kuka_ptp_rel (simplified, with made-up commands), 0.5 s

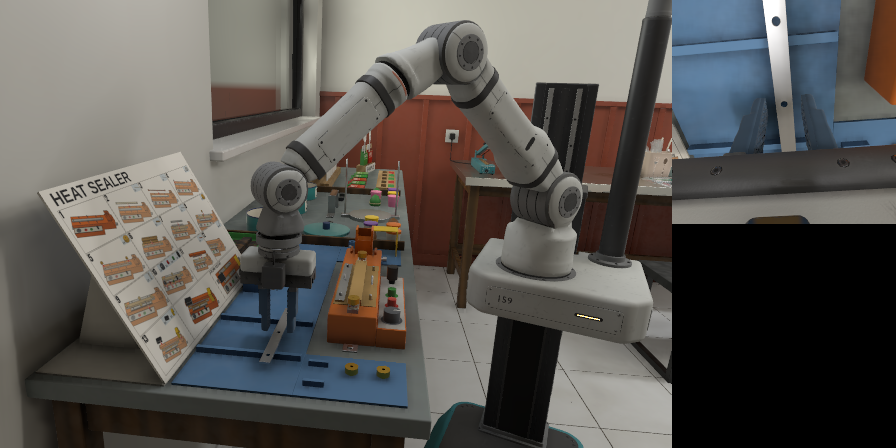R joints 34 43 87 0 50 -55, 563 -343 834, 0 0 -100, -35 94 0, 30. Torso joints 428. Base. Camera 1154 49 1201, -86 -43 -27, -45 89 3

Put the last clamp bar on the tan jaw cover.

PTP_REL {A1 -0.05, A2 0.63, A3 -0.23, A4 -0.08, A5 -0.32, A6 0.09}
GRIP(0.5)
